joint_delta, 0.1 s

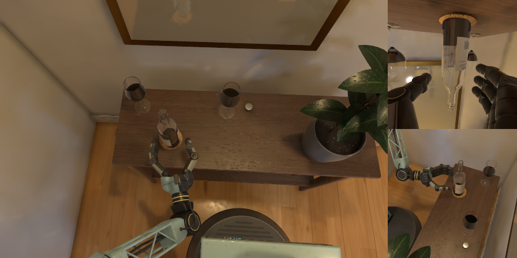R joints -96 78 -26 136 63 -75 -52, 473 355 902, 97 24 -3, -24 97 0, 99, tips 0 -61 176, 30 62 178, 0 62 178, -30 61 178. Torso joints 576. Camera 207 236 1858, 33 4 -94, 6 -100 -2

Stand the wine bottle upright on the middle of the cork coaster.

R500484550522538460489501t500499500i500498500m500498500r500499500 T501
